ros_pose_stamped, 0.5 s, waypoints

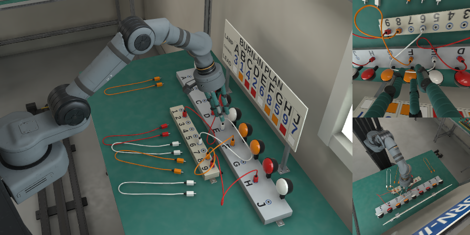R 692 -236 982, 16 -28 -95, -21 93 -31, 30. Base. Camera -146 -888 1945, 50 54 -68, 72 -69 -2
pose: {position: {x: 0.6923, y: -0.2357, z: 0.9819}, orientation: {x: -0.116, y: 0.980, z: -0.150, w: 0.062}}
gripper: {position: 0.0299}
base: {forward: 0.0000, left: 0.0000, turn_left: 0.000}

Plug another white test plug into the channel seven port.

pose: {position: {x: 0.6164, y: -0.2289, z: 1.0432}, orientation: {x: 0.232, y: 0.949, z: -0.098, w: 0.189}}
